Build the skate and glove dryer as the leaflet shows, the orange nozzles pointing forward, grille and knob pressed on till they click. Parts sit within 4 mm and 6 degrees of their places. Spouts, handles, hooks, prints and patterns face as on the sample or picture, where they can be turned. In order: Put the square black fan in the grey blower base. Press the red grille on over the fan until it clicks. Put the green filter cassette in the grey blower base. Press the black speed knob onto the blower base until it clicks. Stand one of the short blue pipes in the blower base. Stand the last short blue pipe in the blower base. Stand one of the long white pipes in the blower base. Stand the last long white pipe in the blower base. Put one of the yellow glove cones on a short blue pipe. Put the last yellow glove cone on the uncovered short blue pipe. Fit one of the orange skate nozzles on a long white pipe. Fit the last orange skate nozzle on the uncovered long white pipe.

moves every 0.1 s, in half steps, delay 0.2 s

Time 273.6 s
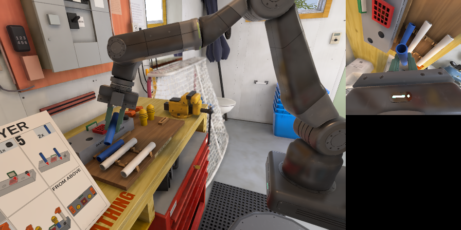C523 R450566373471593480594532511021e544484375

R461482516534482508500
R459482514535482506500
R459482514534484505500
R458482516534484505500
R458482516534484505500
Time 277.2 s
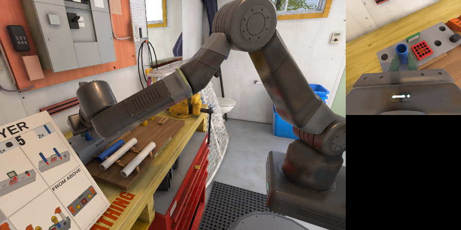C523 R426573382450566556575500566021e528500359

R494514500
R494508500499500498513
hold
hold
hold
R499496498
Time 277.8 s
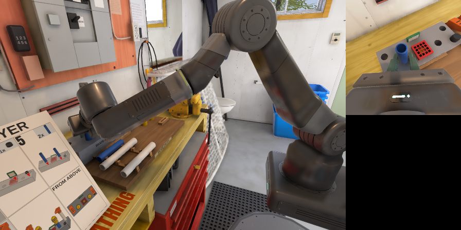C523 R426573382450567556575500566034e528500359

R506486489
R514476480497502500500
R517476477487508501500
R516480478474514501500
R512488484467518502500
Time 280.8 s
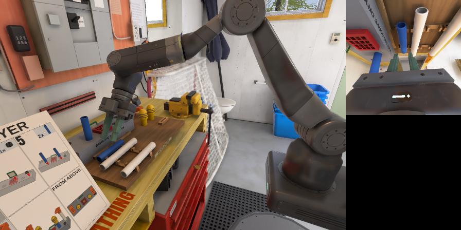C523 R446576374472581449591506459027e534492384

hold
hold
hold
R494518502
R494534505
R494544505499500498500
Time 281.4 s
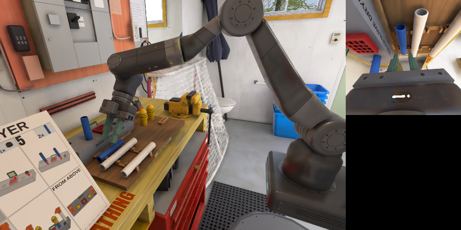C523 R446578374471581448591506459027e533493385

R494544505
R494536502
R493524501
hold
hold
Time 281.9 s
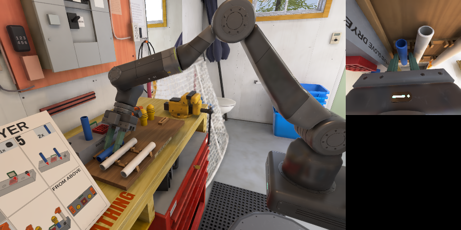C523 R445587375472581448591505459027e530496386

R494500502500500500473
hold
hold
R496502501
R496500501
R496486501
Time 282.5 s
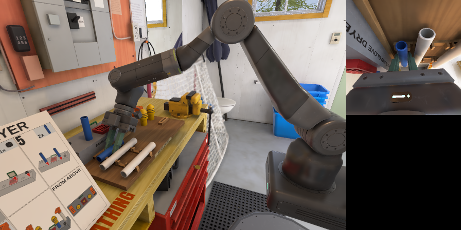C523 R445588375472581448591505459021e529497386

R494468502503500500500
R494454505510496502500
R492450509518490505500
R490456516527486506500
R492466521532484506500
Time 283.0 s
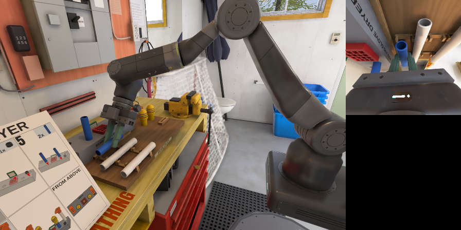C523 R445579376472584453592510463021e533493384

R490470525537484505500
R490472531538486504500
R489472533537486502500
R488472535537486502500
R486474536537488502500
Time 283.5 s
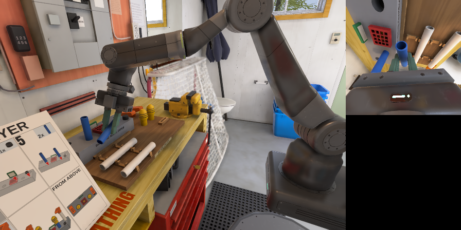C523 R444571382473593476595522480021e536490380

R488474537538488501500
R488476540537488500500
R488476540538490498500
R488478540538490498500
R487476543538490498500
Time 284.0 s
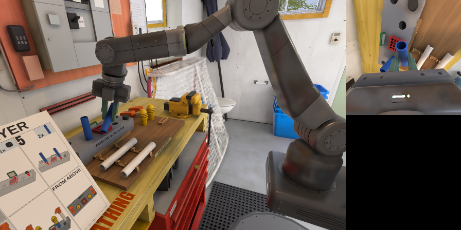C523 R442564392473596506596527500021e537489376

R487478546539490495500
R486480544539492495500
R486482544539492495500
R487484546539492493500
R487494546539492490500
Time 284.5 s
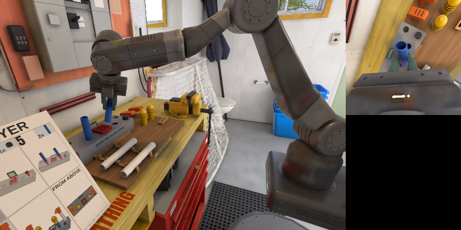C523 R440558404474589537596520518021e535491373

R488506540535494488500
R490520531529494488500
R493528519522494489500
R492526509512496492500
R494520502
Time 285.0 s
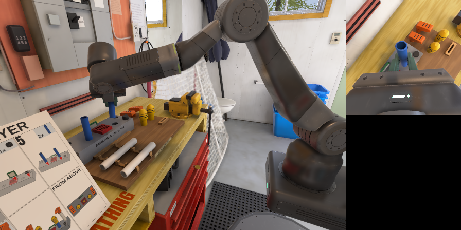C523 R439560414479575563596502529021e529497372

R496514501
R496508501
hold
hold
hold
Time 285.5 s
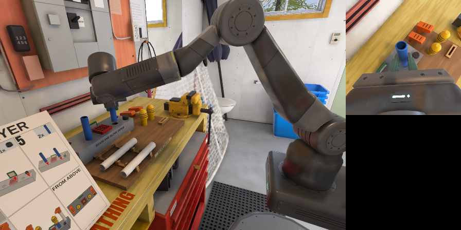C523 R439563414480574564596500530021e528498372

R494506500502500499500
R495512497
R495514497
R494512500
R493508504503500500500
R493506504507500502500
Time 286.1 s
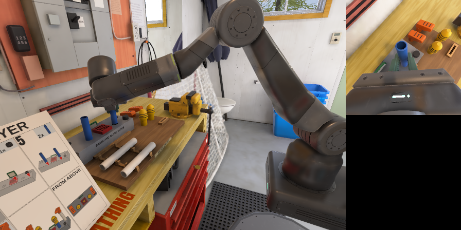C523 R439566414480574564596500530021e528498372

R494508500518500505500
R496512495525500507500
R496522493521500506500
R496528493511500504500
R496532495507500502500
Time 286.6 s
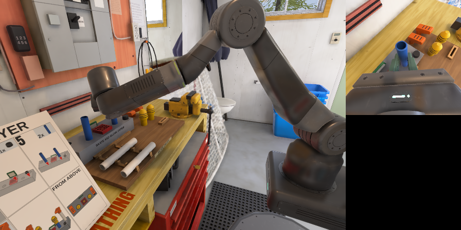C523 R439567413477563574596500530021e527499370

R496534498503500500500
R494532500502500499500
R496528501
R496526501
R494526502
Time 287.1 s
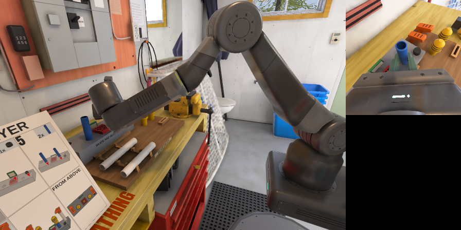C523 R440572412476558578596500530021e525501368

hold
hold
R496514501
R494510500496500498513
R494508500
hold
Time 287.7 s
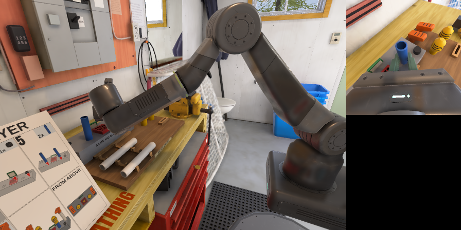C523 R440573412476558578596500530021e525502368

hold
hold
hold
R496498498500500500500
R499490487
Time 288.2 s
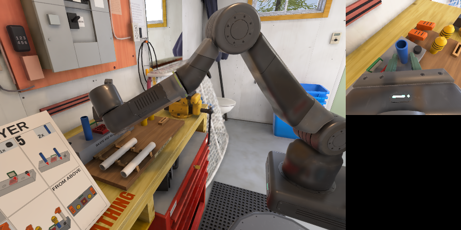C523 R440574412476559577595500530034e525502368

R504482475497502500500
R509478462489502502500
R514478456477504504496
R515484457467506505500
R514490464464506505500
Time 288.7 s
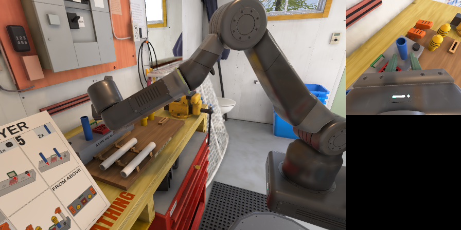C523 R442569405476563574596503529034e530497365

R513496467463506503500
R516498467463508503500
R519498467463508503500
R519498467463506503500
R519498467462506502500
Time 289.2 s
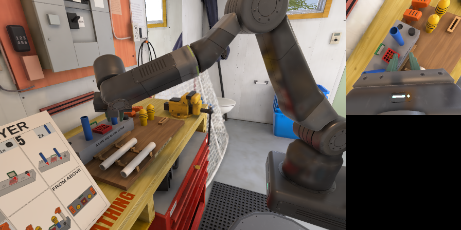C523 R447567396476581554597514521030e536490366

R519498467463506500500
R519500467464506502500
R522500467463506503500
R523498469462508502500
R522500470463508500500
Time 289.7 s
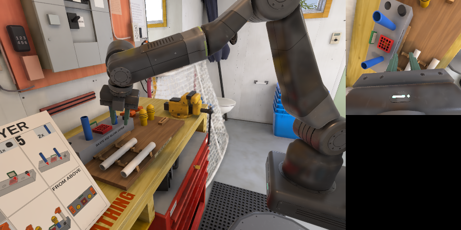C523 R453567387476594525597522509030e544484369

R520502469463506500500
R522500470463508500500
R523498469463508500500
R523502469463508500500
R522504470464510502500
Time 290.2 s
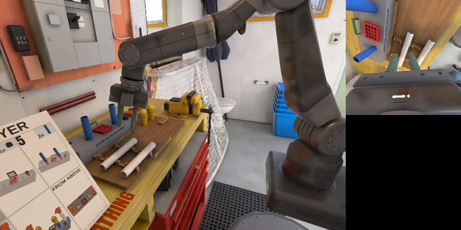C523 R461566378475596490597525492030e552479374

R520504472465510499500
R520508472465510499500
R519510473465512499500
R517514474463514498500
R514518477465514496500
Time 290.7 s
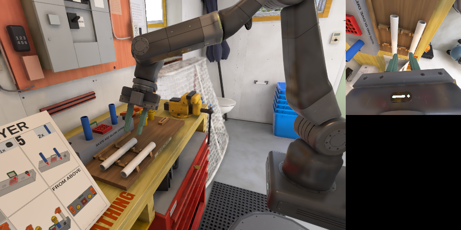C523 R468568370472589464595521477030e555477377

R510526484469514495500
R505530488473512494500
R502528493482508495500
R499522498492504497500
R496514501
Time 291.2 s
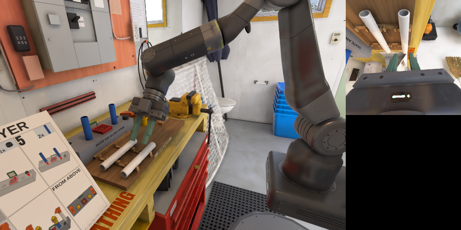C523 R472573364468576443591508460030e554477381

R496508501
R496504501
hold
hold
R497516503
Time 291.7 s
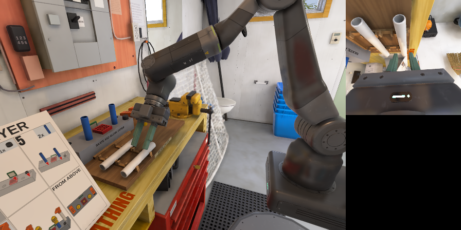C523 R472577364468574441591506459030e552479382

R495534504
R495544504499498498500
R495544504
R494536502
R496524501
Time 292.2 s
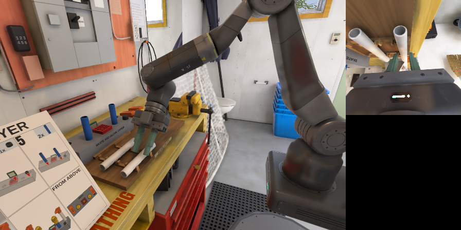C523 R472585365469574440591505459030e547482383

R496512501
hold
hold
R496500501500500500470
hold
hold
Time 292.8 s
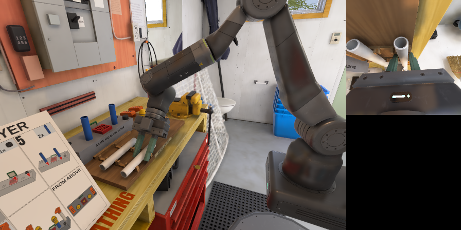C523 R472588365469574440591505459030e545483384

R496502501
R496500501
R496486501
R494470500501500502500
R490454501505496506500
R484446503511490512500
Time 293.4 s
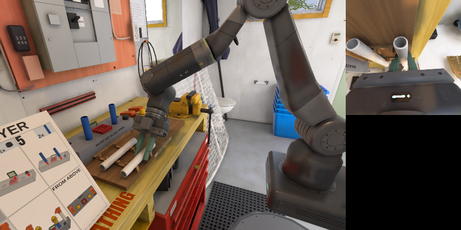C523 R472587365469574440591505459021e546483383

R476452506516484515500
R468462506520478517500
R466470506523476517500
R464472505525476516500
R463474506525476516500
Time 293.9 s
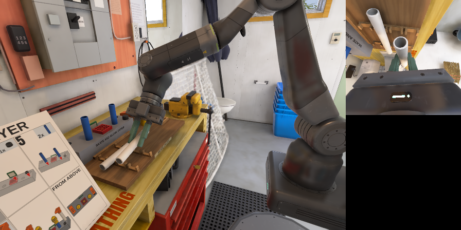C523 R467574366467578447594522474021e551479380

R461476507525476516500
R458478507526478514500
R457478509526478514500
R456478507526476514500
R454478508529476515500
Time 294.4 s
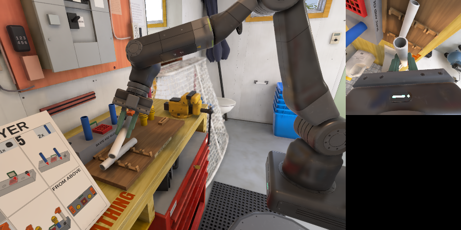C523 R458567367466585459593538503021e549480377

R454478508529478515500
R454478508528478513500
R453480510526478512500
R450480510528478510500
R448480508529478512500
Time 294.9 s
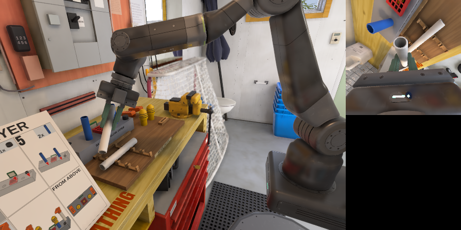C523 R448561369463589472584544530021e546482374

R448480508531478510500
R450480510531480510500
R447480509531480510500
R445480511531480510500
R445480511532480509500
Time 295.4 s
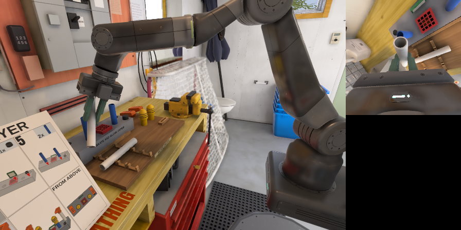C523 R434555372458590491569539561021e539488370

R444480509532480509500
R441482509532482506500
R440484510532484506500
R438488512534484508500
R440492510532484506500
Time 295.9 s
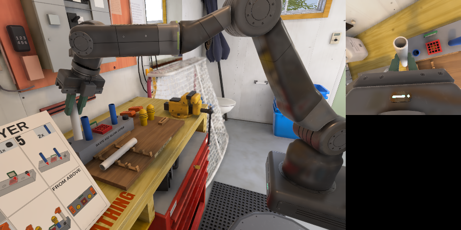C523 R420550374451587509554522582021e530496366

R441500509530486503500
R450516507523490501500
R464526505513496499500
R479524503507498499500
R489518502
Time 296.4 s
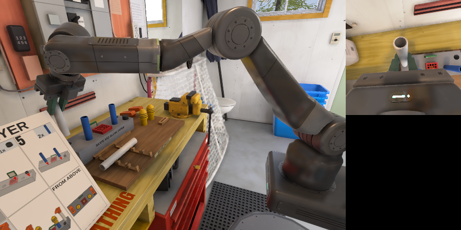C523 R408550376446581523543502590021e523505363

R493512501
R491506502
R490502501
hold
R493500501
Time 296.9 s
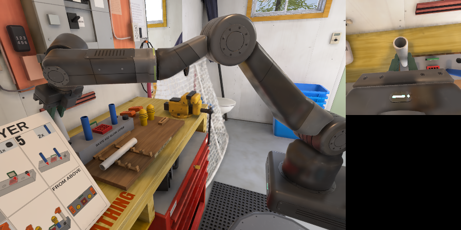C523 R407555376446580525542499591021e521507363

hold
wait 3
R493500501
hold
hold
hold
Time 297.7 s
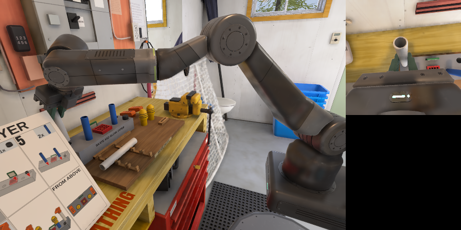C523 R407555376446580525542499591021e521507363

R494506500499500498500
R497512500
R496514501499502498500
R493510501
R490506501500500503500
R491506502504500507500
